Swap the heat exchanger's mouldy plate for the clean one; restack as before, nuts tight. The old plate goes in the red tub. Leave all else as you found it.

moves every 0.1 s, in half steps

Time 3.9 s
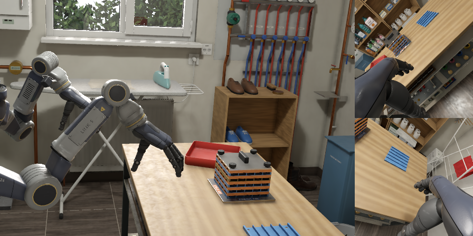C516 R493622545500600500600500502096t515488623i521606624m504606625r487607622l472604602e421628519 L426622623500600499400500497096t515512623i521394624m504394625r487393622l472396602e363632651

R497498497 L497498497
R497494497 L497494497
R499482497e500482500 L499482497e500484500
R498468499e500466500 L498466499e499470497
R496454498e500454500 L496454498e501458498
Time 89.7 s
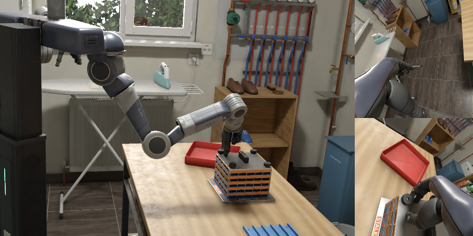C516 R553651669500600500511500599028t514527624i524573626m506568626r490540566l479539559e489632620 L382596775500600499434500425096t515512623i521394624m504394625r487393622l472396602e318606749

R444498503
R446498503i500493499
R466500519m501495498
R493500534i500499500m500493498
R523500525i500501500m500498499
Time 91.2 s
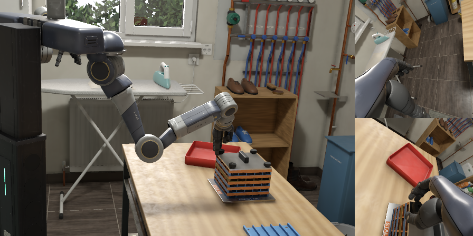C516 R546651670500600500511500599028t515527624i524568625m506572626r490540566l479539559e483636621 L382596775500600499434500425096t515512623i521394624m504394625r487393622l472396602e318606749

R493500534i500499500m500494499
R521500525i500501500m500498500
R542500503
R550498493m500501500
R550498491
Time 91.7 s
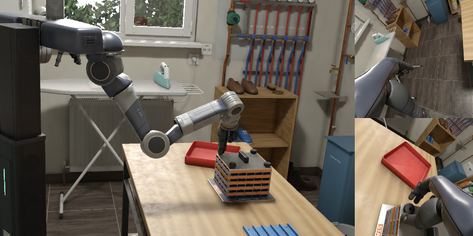C516 R553651673499600499511501599031t519521625i524567625m506567625r490540566l479539559e489632623 L381596775500600499433500425096t515512623i521394624m504394625r487393622l472396602e318606749

R533500477t492506499
R503500462t496505499
R475498473t499501499
R454496495t501500500e470520491
R444498503
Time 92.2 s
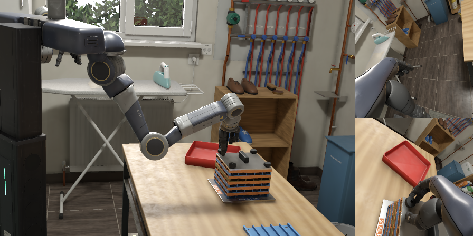C516 R550651669500600500511500599029t514527624i524572626m506569626r490540566l479539559e487633621 L382596775500600499434500425096t515512623i521394624m504394625r487393622l472396602e318606749

R446500503i500493499
R466502519m501495499
R495500534i500499500m500494499
R523500525m500498500
R542500503i500501500
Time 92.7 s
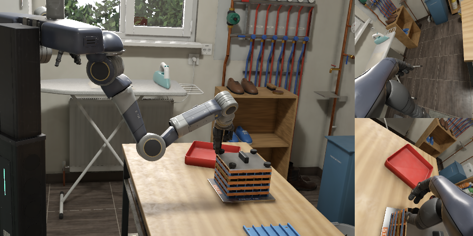C516 R548651674499600499510501599026t517525625i524566625m506566625r490540566l479539559e485635622 L382596775500600499433500425096t515512623i521394624m504394625r487393622l472396602e318606749

R550498493m500501500
R548498497
R530500501t498507499
hold
Rt500501500
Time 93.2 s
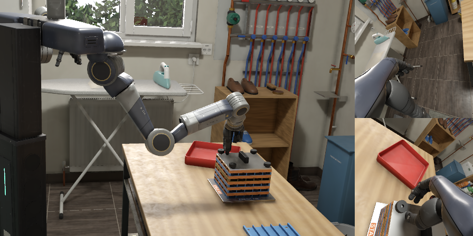C516 R556651674499600500510500599025t514527624i524567625m506567625r490540566l479539559e492630623 L382596775500600499434500425096t515512623i521394624m504394625r487393622l472396602e318606749

hold
hold
hold
R476500491t500499500
R456500483t500504500i500497500m500496500
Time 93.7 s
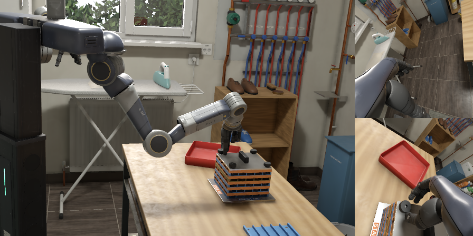C516 R553651672500600500511500599026t514526625i524567625m506567625r490540566l479539559e490631622 L382596775500600499434500425096t515512623i521394624m504394625r487393622l472396602e318606749

R464500485t501505500i500496500m500495500
Rt501501500m500495500
Ri500496500m500499500
Rt501502499i500501500
Rt501509498i500499500m500498499
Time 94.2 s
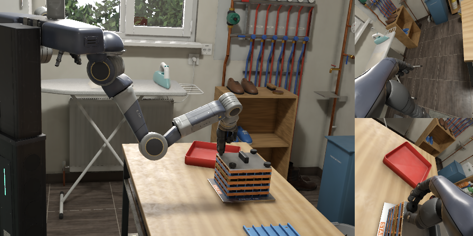C516 R550651671500600500510500599021t514527624i524563625m506564625r490540566l479539559e487634621 L382596775500600499434500425096t515512623i521394624m504394625r487393622l472396602e318606749

R498498498t501513497i499498499m500496498r500500497l501500498
Rt501511498
R498498500500496500500r500500497l501500497
R498498500500472500500t501509498i500497499r500500497l501500497
R498498500500448500500
